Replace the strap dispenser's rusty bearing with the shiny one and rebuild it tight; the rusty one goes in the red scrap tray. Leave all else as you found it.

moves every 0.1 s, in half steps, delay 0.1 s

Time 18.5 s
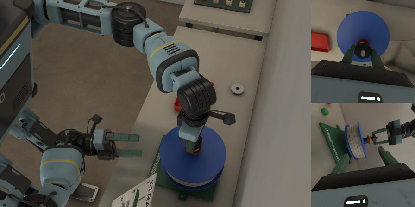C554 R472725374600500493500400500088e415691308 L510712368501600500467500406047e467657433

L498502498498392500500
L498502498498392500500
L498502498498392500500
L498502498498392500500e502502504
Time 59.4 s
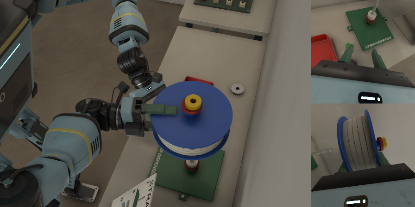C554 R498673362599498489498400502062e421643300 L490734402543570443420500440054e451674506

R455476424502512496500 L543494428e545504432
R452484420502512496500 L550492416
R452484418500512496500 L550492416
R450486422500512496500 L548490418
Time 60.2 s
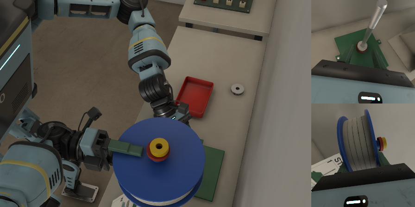C554 R480668333596499474499400501062e407638281 L507732372542571444420500440054e465676478

L502498498
hold
hold
hold
hold
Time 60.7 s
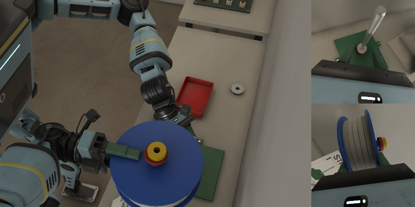C554 R479668332596499473499400501062e405638279 L508732371543571443420500440054e465676475

hold
L500502500
L504512496e502498492
L506524492
L510530490
L509532488
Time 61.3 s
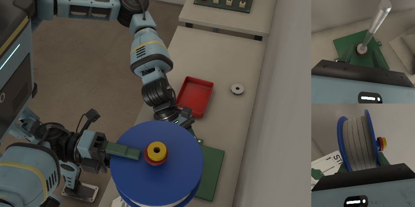C554 R479668332596499473499400501062e405638279 L509734370543571443420500440054e465676474

L509526488
L508518490
L504510494
hold
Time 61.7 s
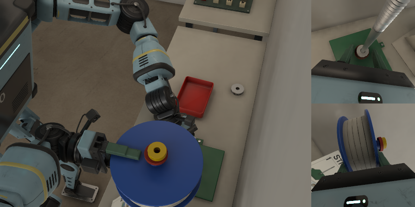C554 R479669332596499473499400501062e405638279 L511741367543571443420500440054e465680469

hold
L498498502500500500460
L498500500500500500460
L500500500500500500460
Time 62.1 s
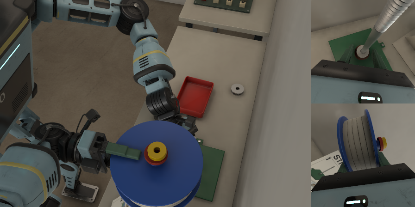C554 R479668332596499473499400501062e405638279 L511741367543571444420500440050e465680469

L500500500500500500464
hold
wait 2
L498498500
L498488500
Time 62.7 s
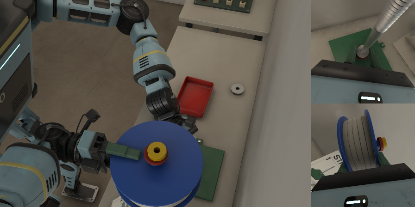C554 R479669332596499473499400501062e405638279 L511741367543571443420500440034e465680469

L498472500
L500448500
L500428500
L500416500e512450509
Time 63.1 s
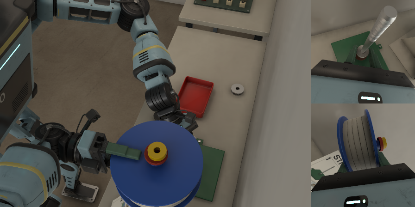C554 R479669332596499473499400501062e405638279 L511733367543571443420500440034e466677470

L500414500e512446507
L500412500
L500418500
L500438500
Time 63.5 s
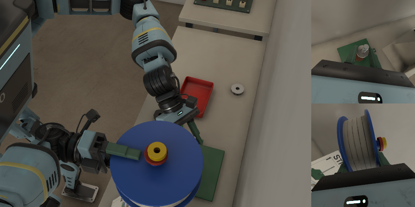C554 R479669332596499473499400501062e405638279 L511715367543571444420500440034e468667472

L500460500
L500482500
L500494500
hold
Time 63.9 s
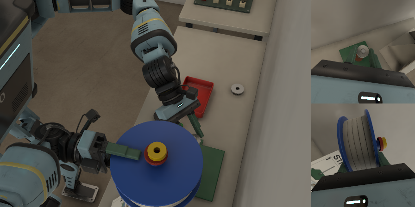C554 R479669332596499473499400501062e405638279 L511707367542571444420500440034e469662473

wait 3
L500484500
L498468500
L496454500
L488452505e500470508
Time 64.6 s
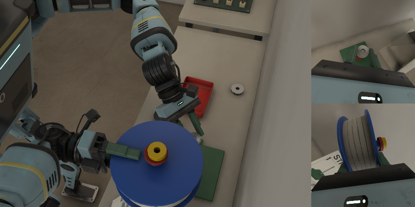C554 R479668332596499473499400501062e405638279 L511703367543571444420500440034e469660474

L470470511
L451496516
L431526523
L425542525
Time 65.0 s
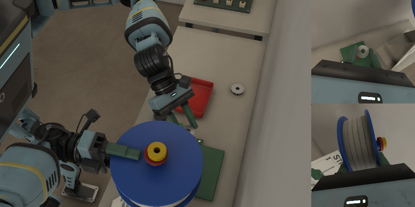C554 R479669332596499473499400501062e405638279 L505698369543571444420500440034e468657477

L437566521
L457586514e490544510
L476598507e490548502
L492600502e490554496
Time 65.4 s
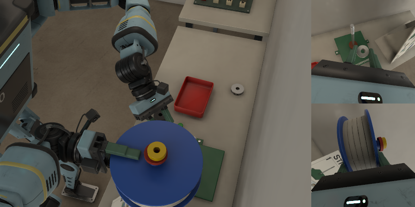C554 R479669332596499473499400501062e405638279 L492712374543571444420500440034e466666482

L496604502e488558493
L496604502e486558491
L498592500e485550489
L498580502
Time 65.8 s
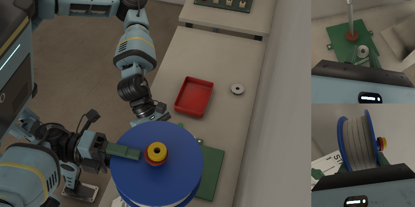C554 R479668332596499473499400501062e405638279 L491737374542571444420500440034e463680479

L498556502
L500534500
L500520500
L498518502
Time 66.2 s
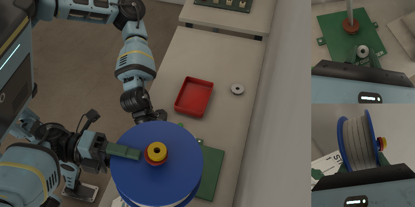C554 R479668332596499473499400501062e405638279 L491747374543571443420500440034e461685478

hold
L500502500
hold
hold
hold
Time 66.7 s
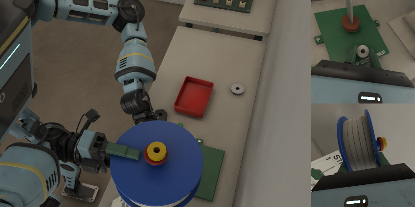C554 R479668332596499473499400501062e405638279 L491749374543571443420500440034e460686478

L500502500500500500524
hold
L500500500
hold
L498496500500500500508
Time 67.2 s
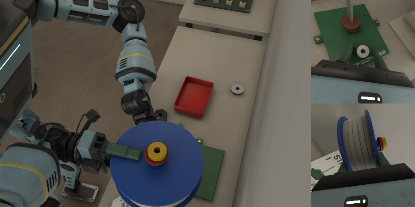C554 R479669332596499473499400501062e405638279 L491750374543571443420500440058e460686478

L498486502
L502474500
L512460497
L524454495
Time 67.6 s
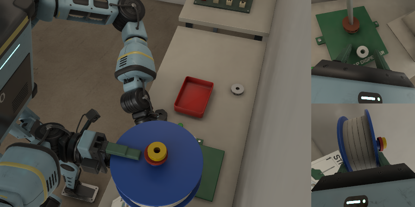C554 R479668332596499473499400501062e405638279 L491747374542571443420500440066e461685479

L548464492e517464487
L568480489e519466477
L567490487
L555500486
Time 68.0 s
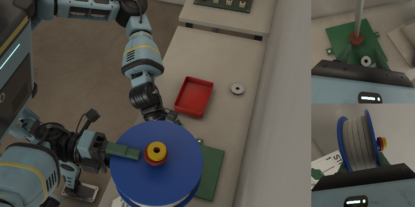C554 R479668332596499473499400501062e405638279 L501740372543571443420500440066e464678476

L535510486
L521520487
L511522487
L508518490
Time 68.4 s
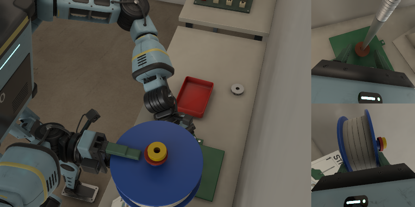C554 R479668332596499473499400501062e405638279 L510742368542571443420500440066e466678469

L504510494
hold
hold
L500498502500500500460
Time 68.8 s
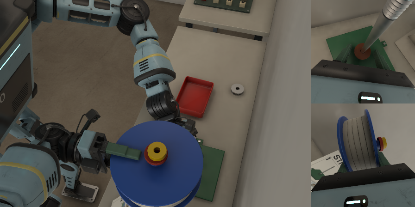C554 R479668332596499473499400501062e405638279 L511744367542571443420500440066e466679468

L500500502500500500460
L500500500500500500460
L498500500500500500460
L498500500500500500490
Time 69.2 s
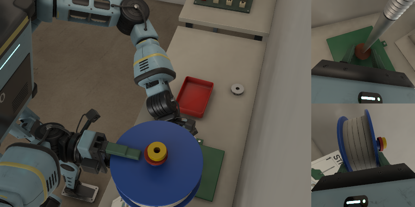C554 R479668332596499473499400501062e405638279 L511744367542571443420500440047e466679468

L500500500500500500490
L500500500500500500490
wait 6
L500486500
L500468500
L500438500e510462510
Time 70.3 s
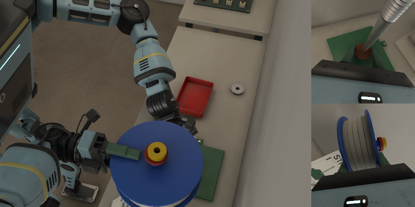C554 R479669332596499473499400501062e405638279 L511743367542571443420500440046e466679468

L498418500e513450511
L500406500e511446512
L500404500e509446512
L500406498e508448510
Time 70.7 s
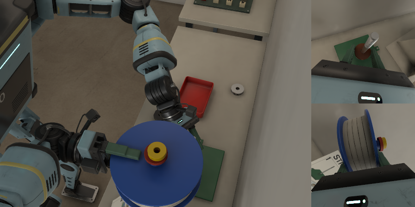C554 R479668332596499473499400501062e405638279 L511725367542571443420500440046e468669471

L500406500e506450508
L500406500e504450506
L500406500e502450506
L500430510500498500500
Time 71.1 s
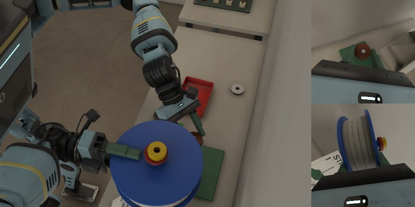C554 R479668332596499473499400501062e405638279 L511705367542571443420500440046e469658473

L503452524
L506480552500496500500
L507500576500494500500
L506512594500494500500
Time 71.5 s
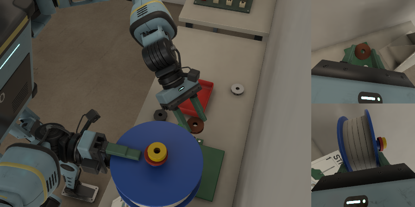C554 R479669332596499473499400501062e405638279 L513697377544571445422500437046e467653482

L507516602500494500500e468502584
L509520604500492500500e464500582
L509524602500492500500e459504578
L508534600500492500500e457510570
